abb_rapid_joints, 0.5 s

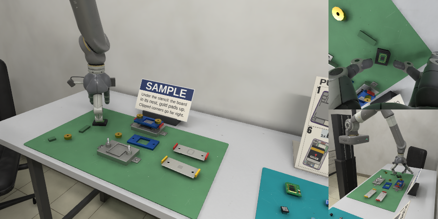R joints 1 58 10 99 -30 30 -30, 593 68 857, -1 -1 -100, 68 74 -2, 50, tips 0 -38 159, 30 123 158, 0 35 161, -30 123 158. Torso joints 915. Camera 59 -571 1254, 77 49 -41, 56 -83 6
MoveAbsJ [0.6,57.7,10.3,99.3,-29.6,29.8,-29.9], vmax, fine, tool0;
g_MoveTo 49.9;
Set_thumb [0.0,-37.8,158.6];
Set_index [30.3,123.5,158.1];
Set_middle [0.0,35.4,160.7];
Set_ring [-30.3,123.4,158.3];
Set_torso [914.7];

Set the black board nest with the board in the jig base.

MoveAbsJ [7.8,57.4,19.0,100.7,-44.7,32.9,-65.6], vmax, fine, tool0;
g_MoveTo 49.4;
Set_thumb [0.0,-37.4,158.5];
Set_index [30.3,125.0,157.1];
Set_middle [0.0,36.0,160.6];
Set_ring [-30.3,124.9,157.4];
